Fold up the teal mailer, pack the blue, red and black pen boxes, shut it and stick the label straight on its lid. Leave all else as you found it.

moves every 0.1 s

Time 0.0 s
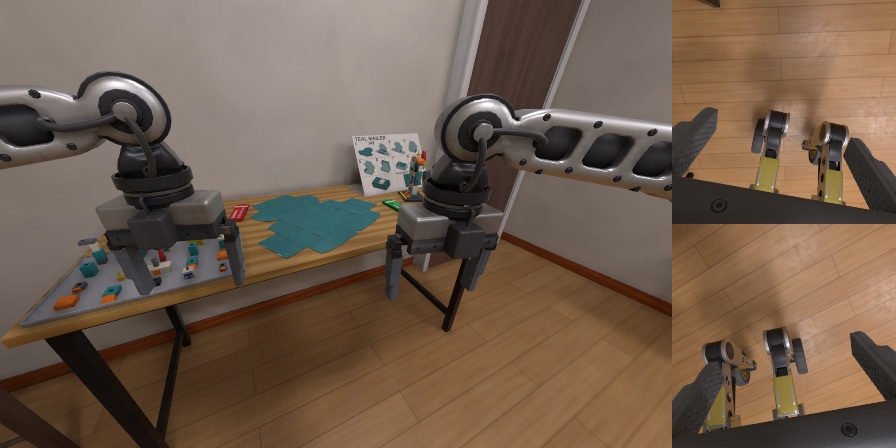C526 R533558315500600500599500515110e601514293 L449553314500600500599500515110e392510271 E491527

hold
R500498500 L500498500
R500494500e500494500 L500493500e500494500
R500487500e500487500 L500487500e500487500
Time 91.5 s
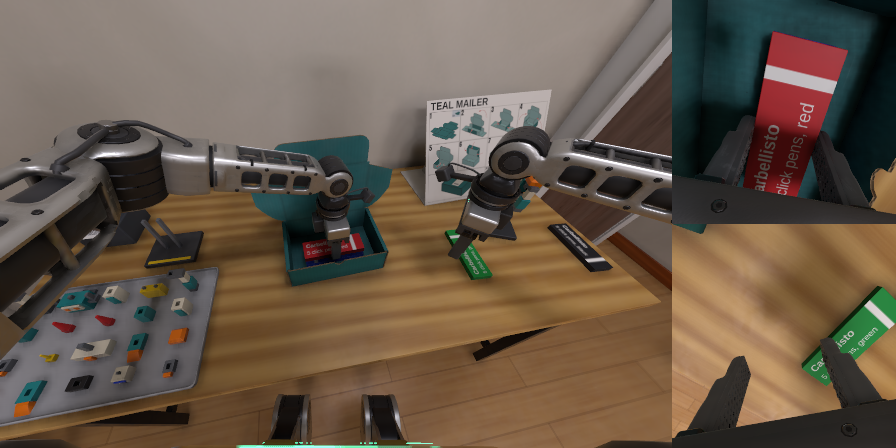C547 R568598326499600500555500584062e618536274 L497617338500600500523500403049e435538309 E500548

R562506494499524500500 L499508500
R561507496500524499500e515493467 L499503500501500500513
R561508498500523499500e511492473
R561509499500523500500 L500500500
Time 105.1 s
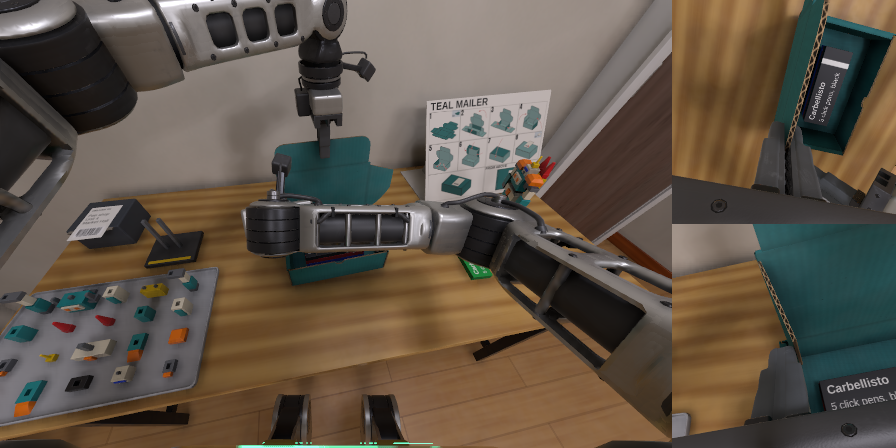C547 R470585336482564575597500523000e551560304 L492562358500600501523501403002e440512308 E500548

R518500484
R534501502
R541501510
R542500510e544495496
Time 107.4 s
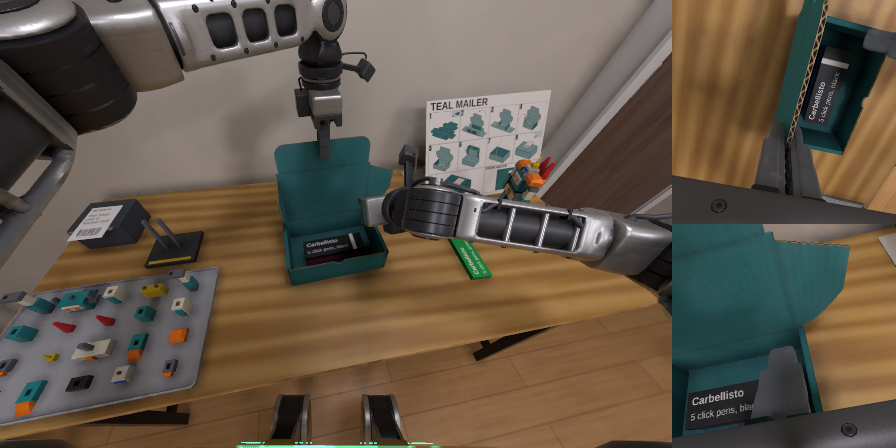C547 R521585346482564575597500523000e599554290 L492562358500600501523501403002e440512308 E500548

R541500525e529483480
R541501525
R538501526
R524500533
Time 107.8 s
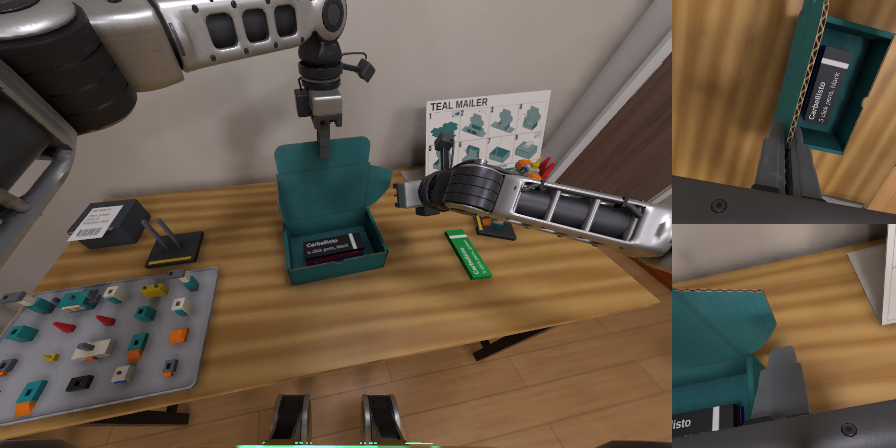C547 R536585356482564575597500523000e610548282 L492562358500600501523501403002e440512308 E500548

R509500538
R497500533
R491500523
R489500510
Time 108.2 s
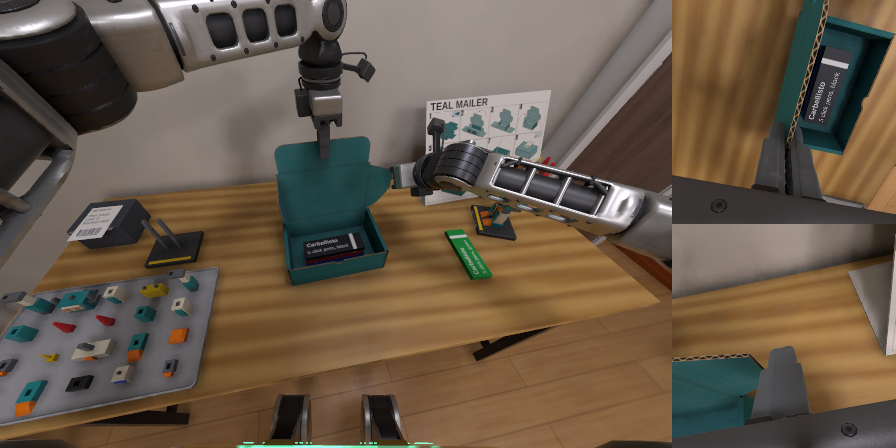C547 R536585370482564575597500523000e605548287 L492562358500600501523501403002e440512308 E500548

R489500499
R493500493
R497500489
R497500485
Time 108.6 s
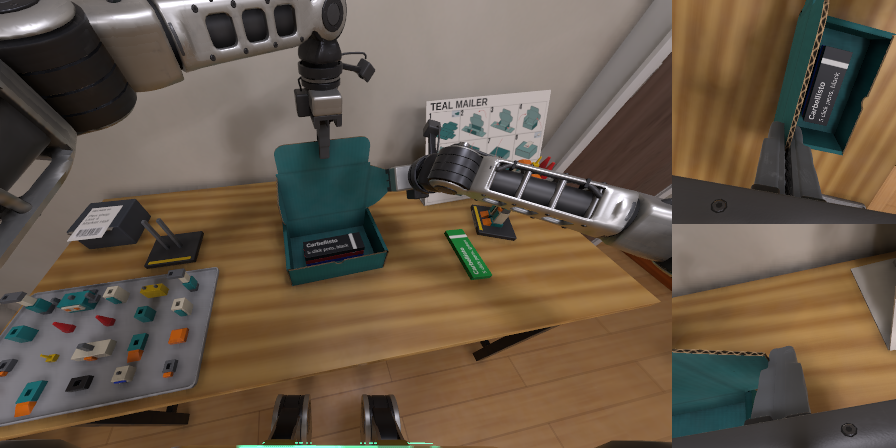C547 R535585367483564575597500522000e604549287 L492562358500600501523501403002e439512308 E500548

R495500481e506498495
R492500477
R488500476
R483500477
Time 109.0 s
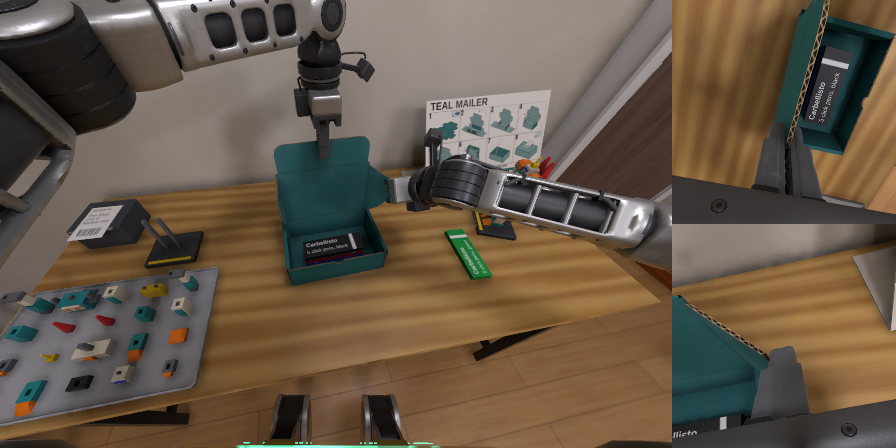C547 R532585358483564575598500522000e606549285 L492562358500600501523501403002e439512308 E500548

R479500480
R476500485
R474501489
R473501495
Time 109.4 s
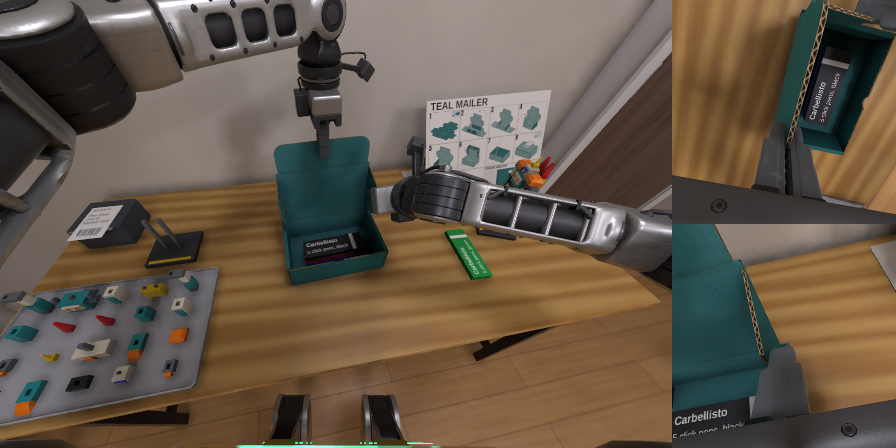C547 R523585352483564575597500523000e602552289 L492562358499600501523501403002e439512308 E500548

R473501500e478504516
R474501507e478502516
R476501512e478501515
R481500518
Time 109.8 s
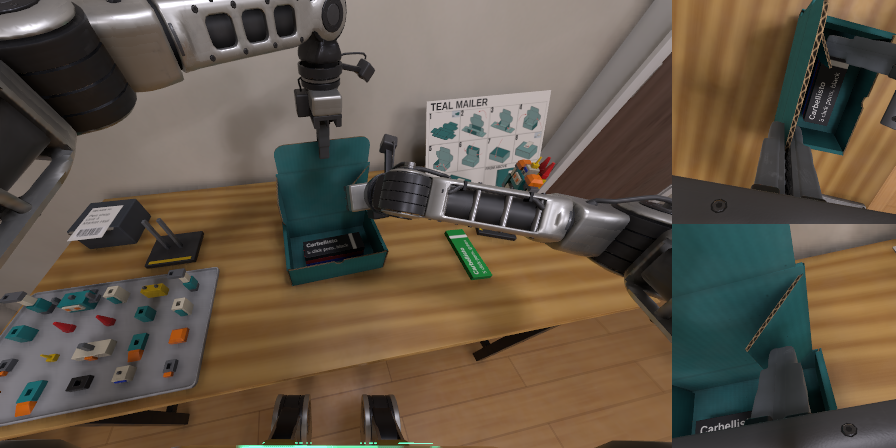C547 R511585355483564575597500523000e592554295 L492563358500600501523501403002e440512308 E500548

R486500520
R493500513
R499500503
R508500490
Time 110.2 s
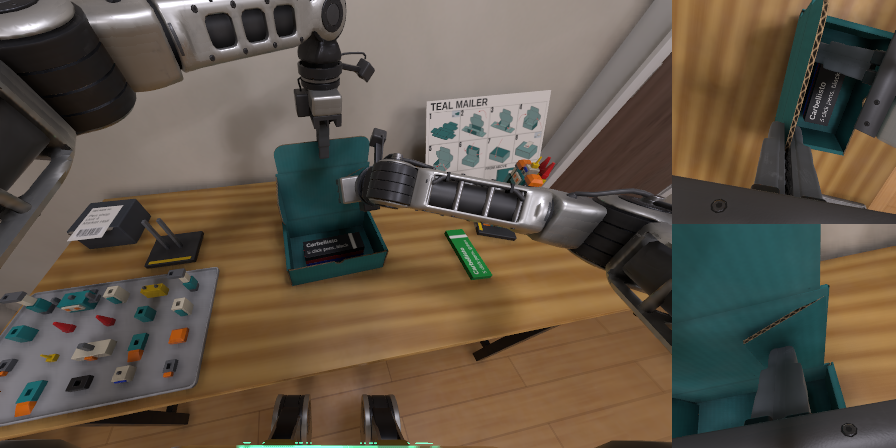C547 R509585358482564575597500523000e588554298 L492563358499600501523501403002e440512308 E500548

R518501480
R526501481 L500505500
R529500485
R525500480
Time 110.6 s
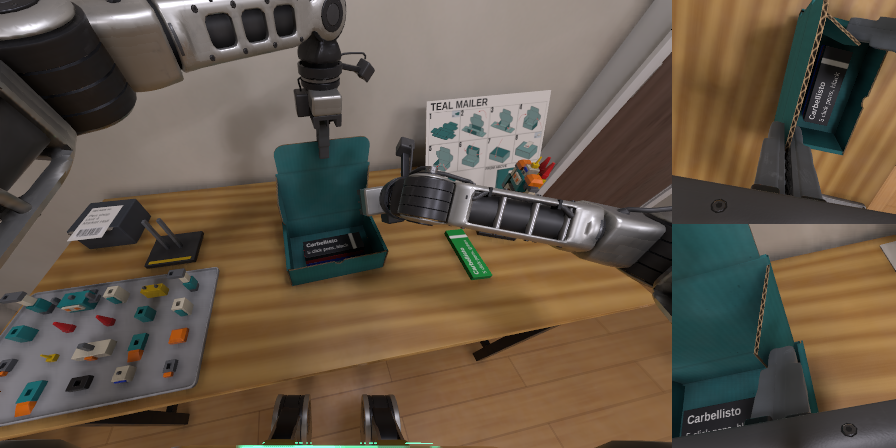C547 R519585351482564575597500523000e598553291 L492563358500600501523501403002e440512308 E500548

R517499474499500500500e520494485 L500505500499500500540
R509486482497499501500 L500505500499500500540
R504471495494498502500 L500501501500500500540
R501457500490498503500 L499480503505500501535
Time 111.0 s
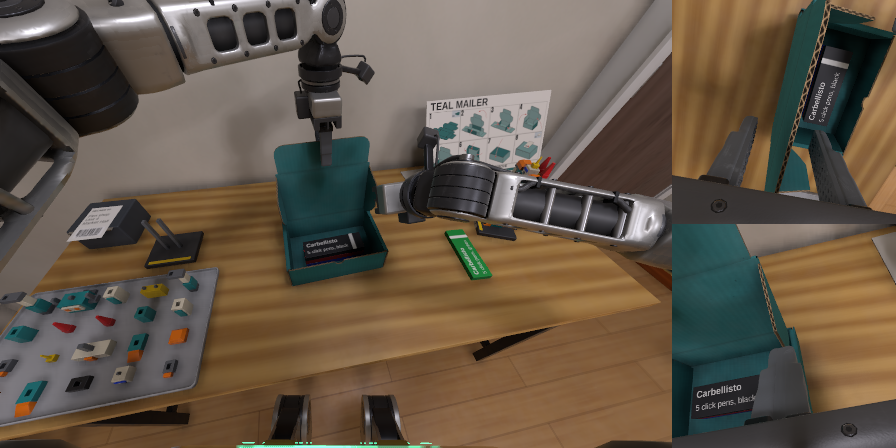C547 R524577343479568570597504525000e605549287 L492562358499600501523501403059e440512308 E500548

R501447501488497504500 L498463508509500502500e500477493
R501443500488497505500 L494467523510500502500e509481495
R501444500487497505530 L492481535509500502500
R500444500487496505500 L494493525
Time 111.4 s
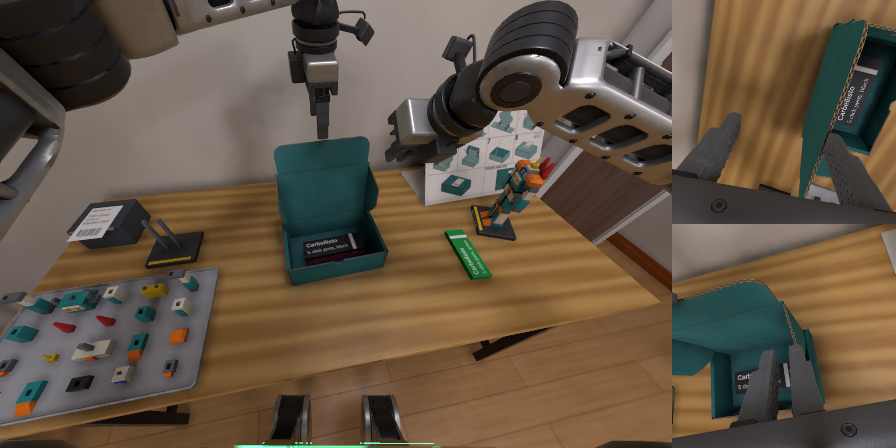C547 R524551344471578555595516527026e604535291 L489550368496599515523515404072e443506306 E500548

R502446501487496505500 L498499509502500501500
R509456506488496505500
R515474513488497505500
R512511511487497505500
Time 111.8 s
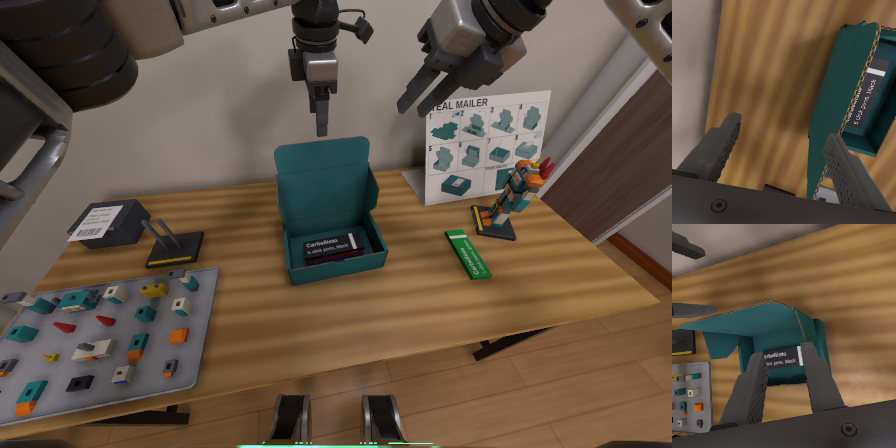C547 R528536347463584540592527528030e601527294 L489550369496599516523516404072e445506307 E500548

R506544505488496505500e507520494
R502559500488497504500
R500560497488497504500
R498560497488497505500
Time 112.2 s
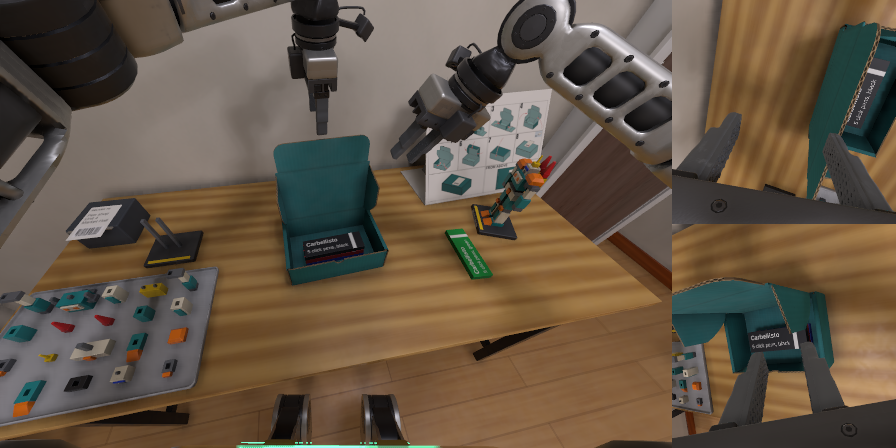C547 R529560347455587519588540527030e603537291 L489550369496599516523516404072e445506306 E500548

R499560497488497505500
R499559496488496504500
R498558496488496504500
R499558497488497505500e491522499
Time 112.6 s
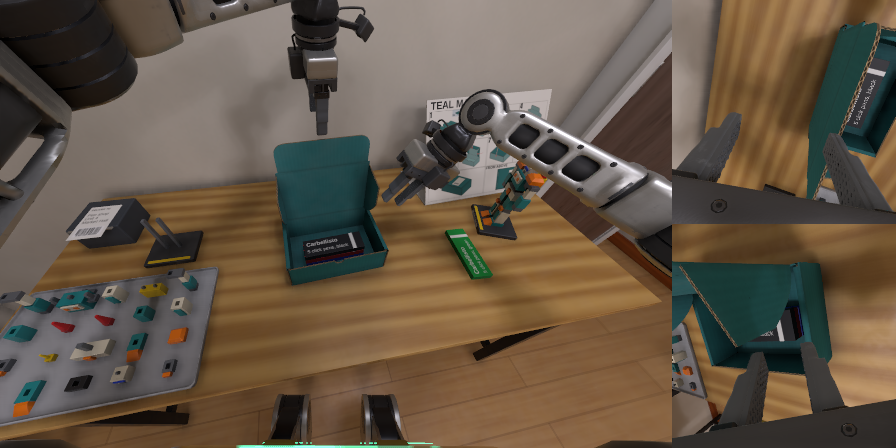C547 R529587346448585500583551523030e602549290 L489550369496599516523516404072e445506306 E500548

R499556497488497505500e489520500
R500545497491498503500
R499533498494498502500
R500523499497499501500
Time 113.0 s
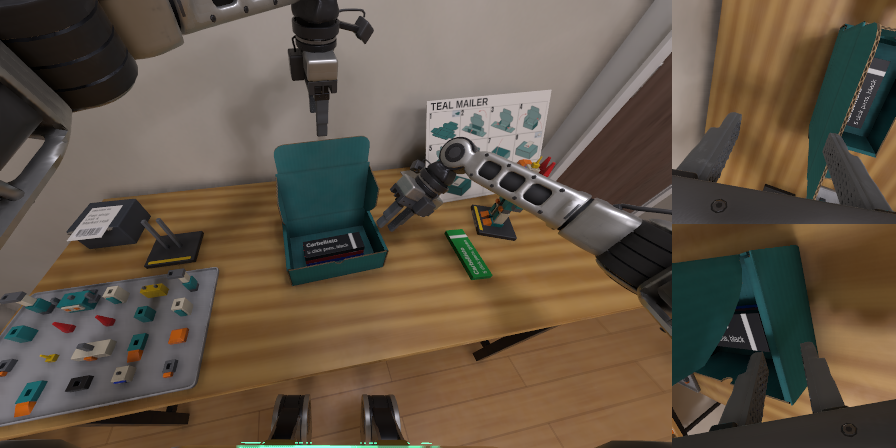C547 R528605345444582487580558519030e597557290 L489550369496599516523516404072e445506307 E500548

R500517500
R500512500500500500500
R500508500
hold
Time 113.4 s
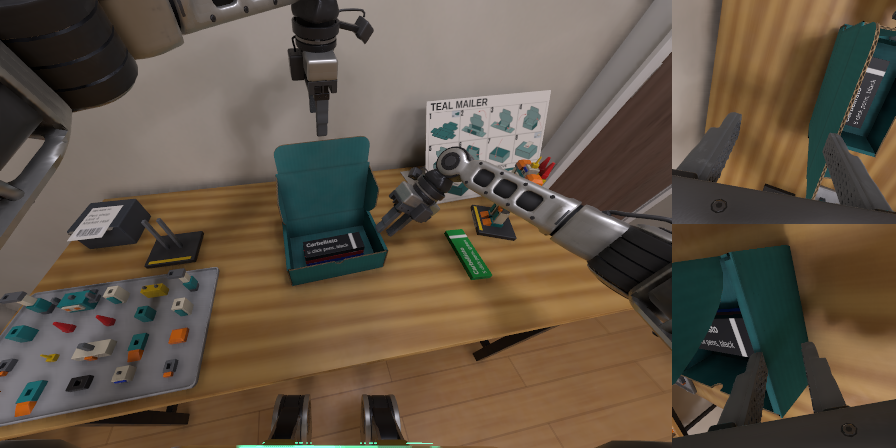C547 R528609345443581487579558519031e596559290 L489550369496599516523516404072e445506307 E500548

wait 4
L500501501
hold
hold
hold
R500508501 L501503499
R500510501 L501506497
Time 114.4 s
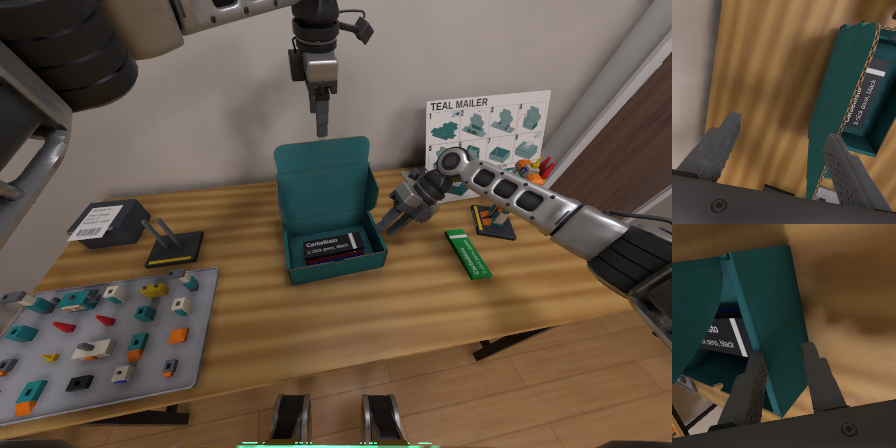C547 R528609345443581487579559519032e596560290 L489551369496599516523516404072e444506307 E500548

L501507498
L500506500
L500504498
L501505495499501500500
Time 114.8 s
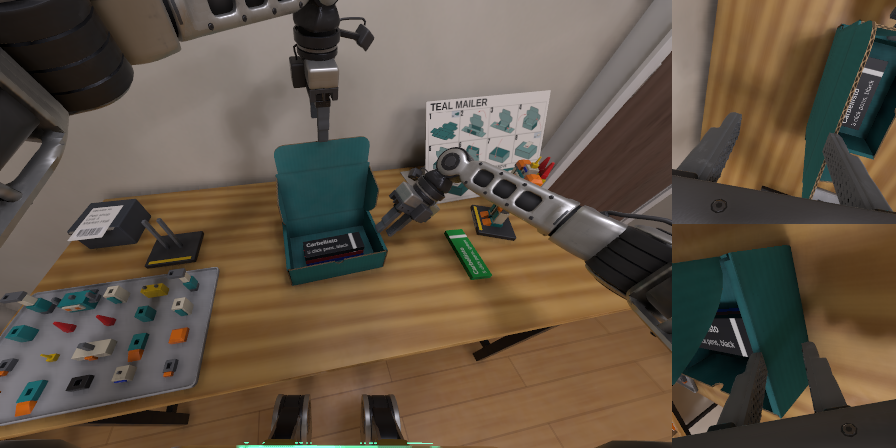C547 R528609345442580486578559519032e595560290 L490552368496599516523516404072e443507307 E500548

L502506492498501500500
L502508488497500499500
L503512484495500499500
L504518482494500499500
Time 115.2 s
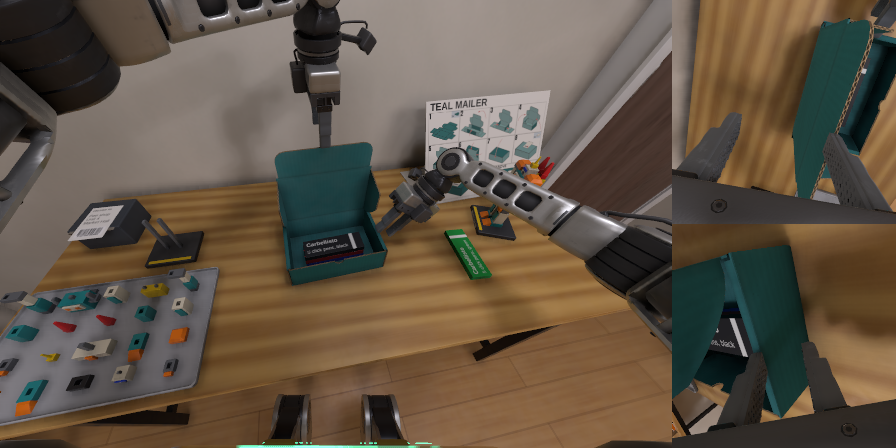C547 R528609345442580487578559519032e595560291 L491553362498599511522511403072e440507307 E500548

L504525482494500500500e492506501
L503531484494500500500
L502537489496500500500
L501542495498500500500
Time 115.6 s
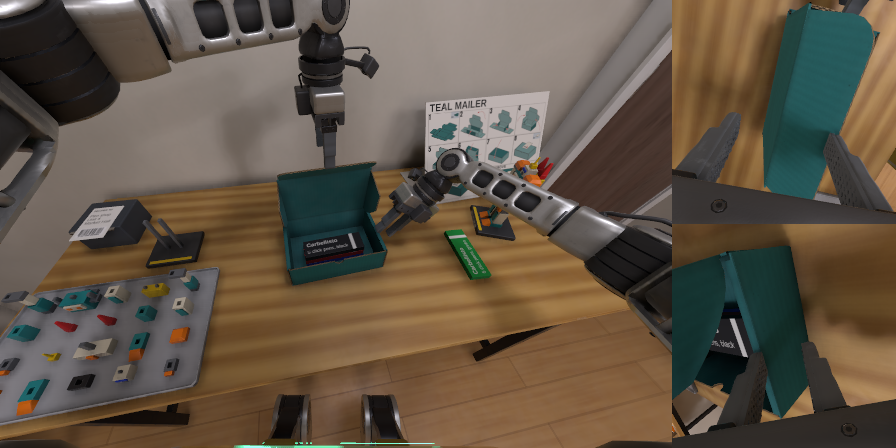C547 R528609346442581487578559519032e595560291 L493562354500600501523501403072e437511308 E500548

L500534499
L499525502
L499517504
L499509505
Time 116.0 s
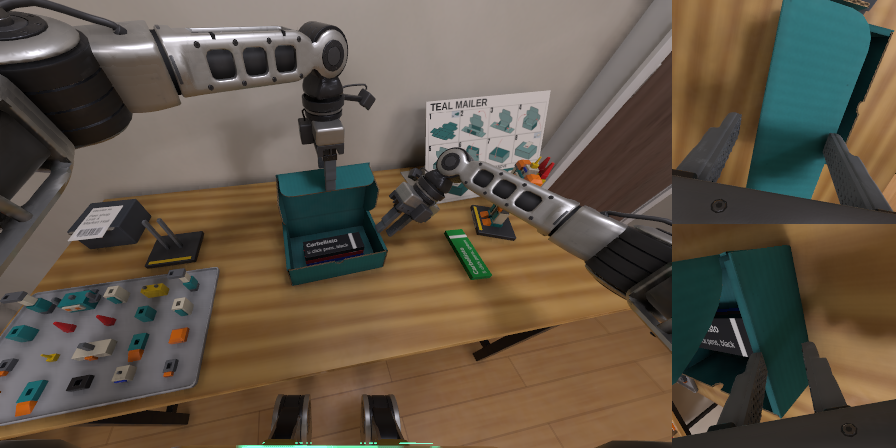C547 R528609345442580486578559519032e595560290 L493573353500600500523500403072e436516309 E500548

L499504504
hold
hold
L502506492508500503469
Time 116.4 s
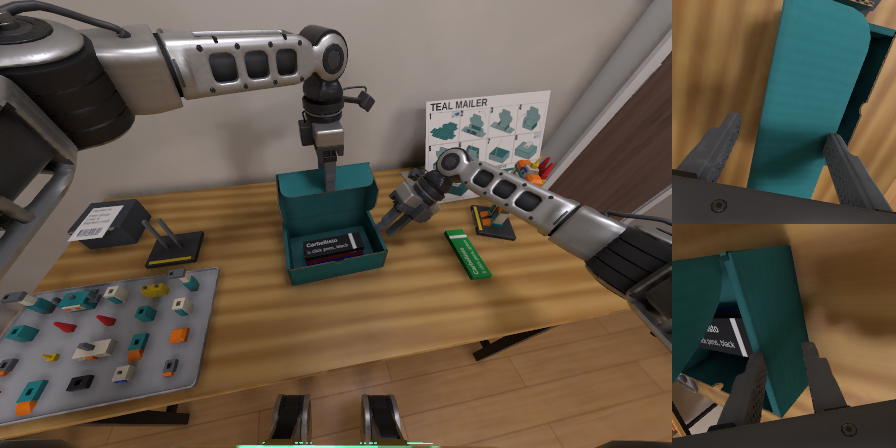C547 R528609345442580486578559519032e595560290 L493574353500600502523502403072e436516309 E500548

L504510482516500504468e486487496
L505511479519501504500e488484495
L504513480518500504497
L503515482517500504500
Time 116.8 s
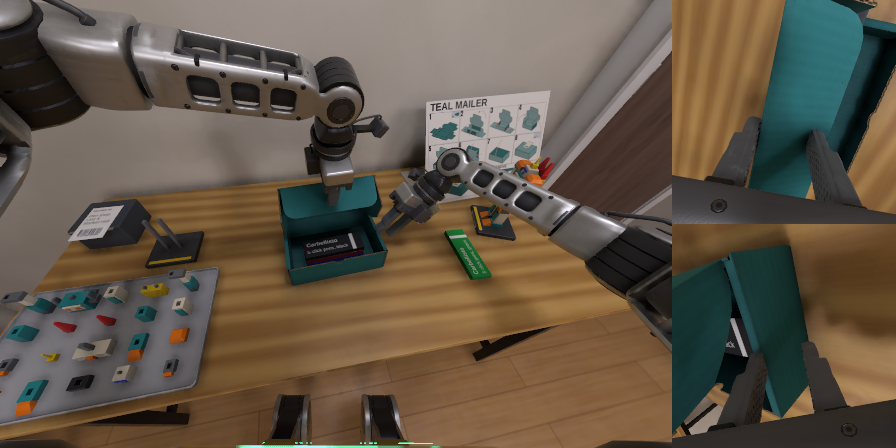C547 R528609345442580486578559519032e595560290 L495578344494595530522531407041e431510307 E500548

L503516483516500505500
L503517484514500504500
L503518486512500504500
L502519488511500504500
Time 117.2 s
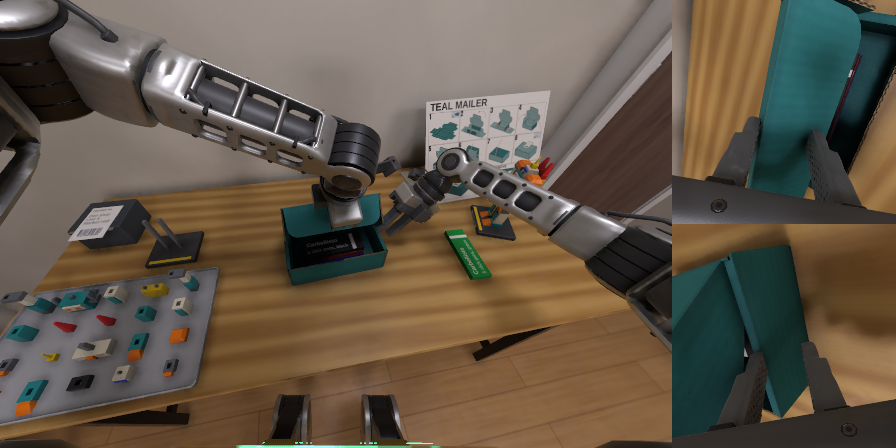C547 R528609345442580486578559519032e595560290 L497583337489587548520549415041e436509308 E500548

L502520489511500503500
L502522490510500502500
L502522491508500502500e521509502
L501520495506500502500
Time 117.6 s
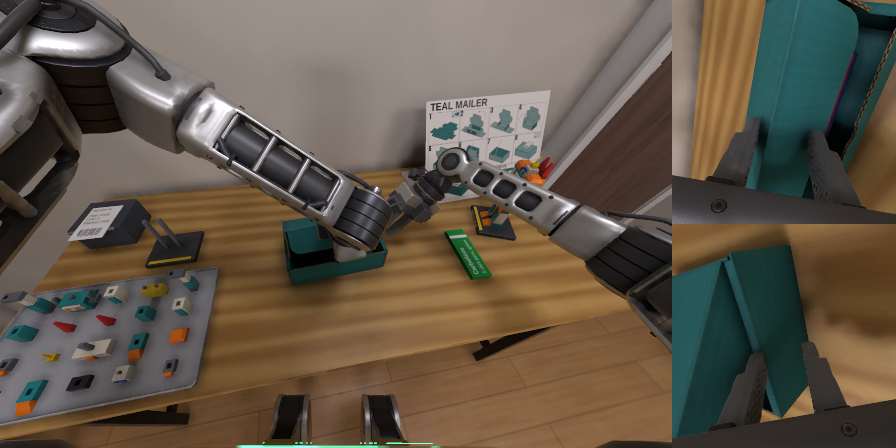C547 R528609345442580486578559519032e595560290 L498592331486578561518563424040e444512309 E500548

L500518498
L500516499501500501500
L500513500
L500512499
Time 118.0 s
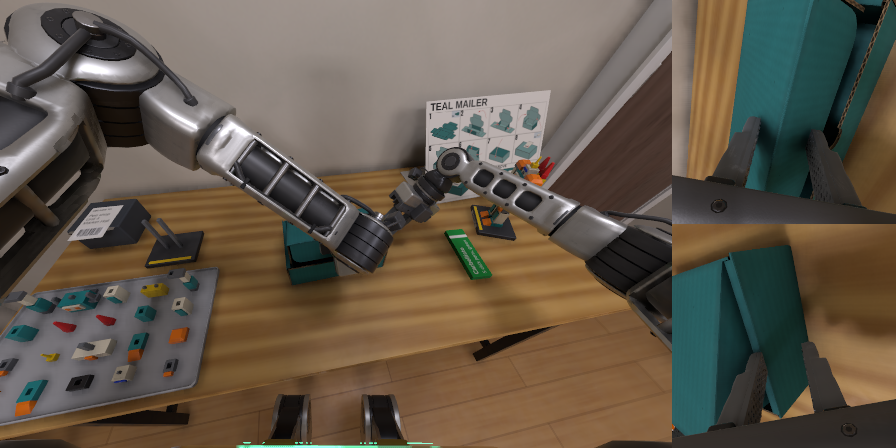C547 R528609345442580487578559519032e595560290 L499597330485576563517565426041e448515309 E500548

L500511500
L500509501
L500508500499500500500
L501506497493500499500
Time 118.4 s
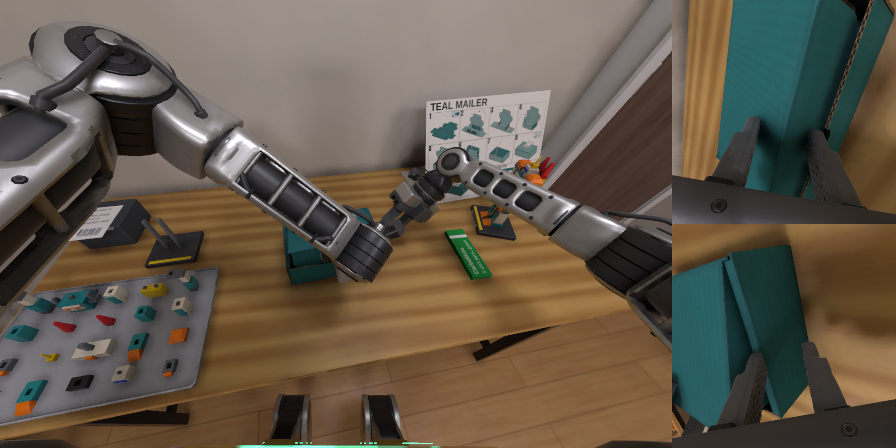C547 R528609345442580487578559519032e595560290 L499600328486577563517564425041e449518310 E500548

L502504493487500497500
L502504493485500496500
L502506493484500497506
L502508494485500497500
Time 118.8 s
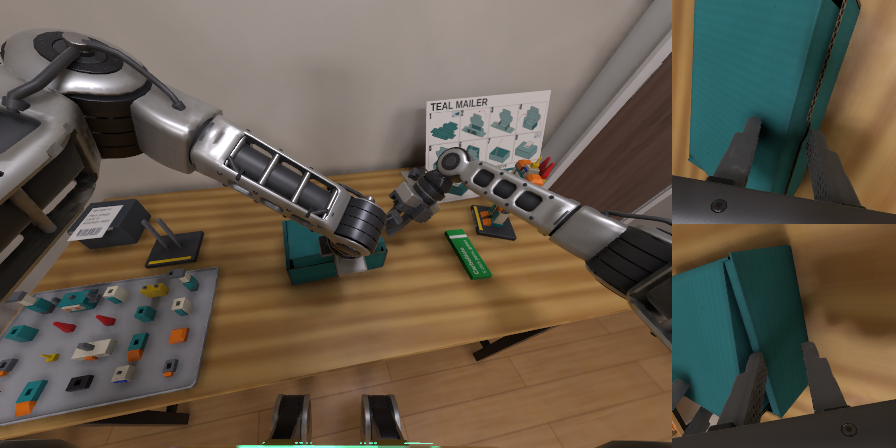C547 R528609345442580487578559519032e595560290 L500602325490590543520544412046e443519310 E500548

L502509495487500497512
L501511497492500498500e497504500
L500512499e502504500
L500513500
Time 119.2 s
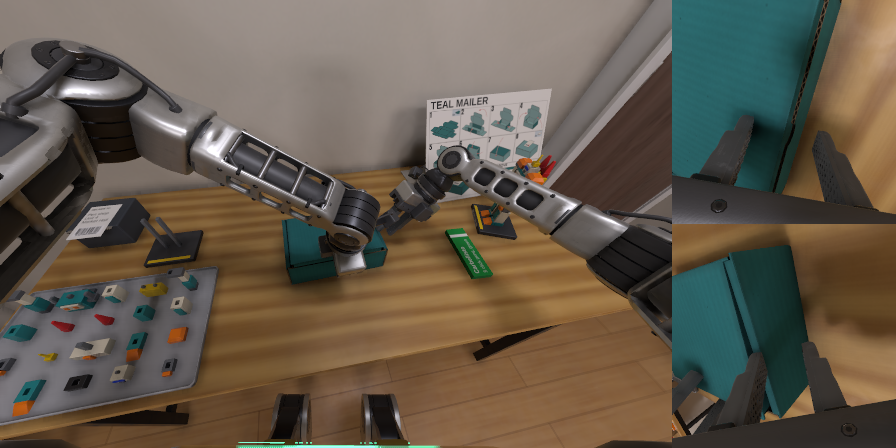C547 R528608345442580487578560519032e595559290 L500606323492594534521535409052e440520310 E500548

L500512501
L500508501
hold
hold
